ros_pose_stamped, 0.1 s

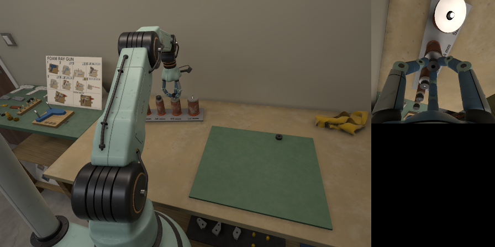R 642 126 130, 0 0 -100, -100 1 0, 21, tips 0 -18 146, 16 9 146, -16 9 146. Base. Camera -204 -253 664, 73 29 -62, 30 -95 -9
pose: {position: {x: 0.6420, y: 0.1258, z: 0.1299}, orientation: {x: -0.704, y: 0.710, z: -0.002, w: 0.001}}
gripper: {position: 0.0209}
thumb: {thumb_x: 0.0000, thumb_y: -0.0179, thumb_z: 0.1460}
index: {index_x: 0.0163, index_y: 0.0090, index_z: 0.1460}
middle: {middle_x: -0.0164, middle_y: 0.0092, middle_z: 0.1457}
base: {forward: 0.0000, left: 0.0000, turn_left: 0.000}

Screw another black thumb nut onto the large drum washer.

pose: {position: {x: 0.6420, y: 0.1258, z: 0.1259}, orientation: {x: -0.704, y: 0.710, z: -0.003, w: 0.001}}
gripper: {position: 0.0065}
thumb: {thumb_x: 0.0000, thumb_y: -0.0027, thumb_z: 0.1385}
index: {index_x: -0.0020, index_y: -0.0026, index_z: 0.1350}
middle: {middle_x: 0.0017, middle_y: -0.0015, middle_z: 0.1357}
base: {forward: 0.0001, left: 0.0001, turn_left: 0.000}
